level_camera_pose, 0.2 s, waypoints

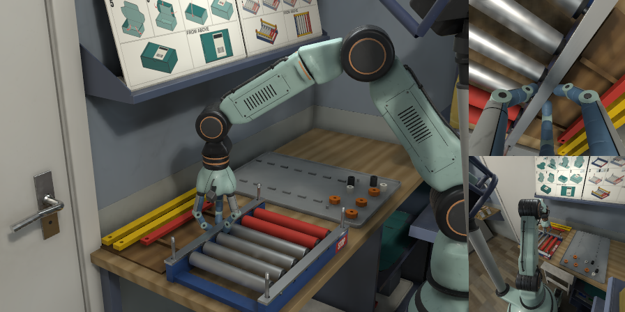R -44 619 1132, 0 100 0, -82 0 58, 26, tips 0 -24 147, 17 10 146, -17 10 146. Base. Camera 1527, 0 37 93, 100 1 0
R489655533500600500418500558026t500500500i500500500m500500500 B500500500

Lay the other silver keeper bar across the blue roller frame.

R489656533499600500418499558011t500507497i499497499m502496499
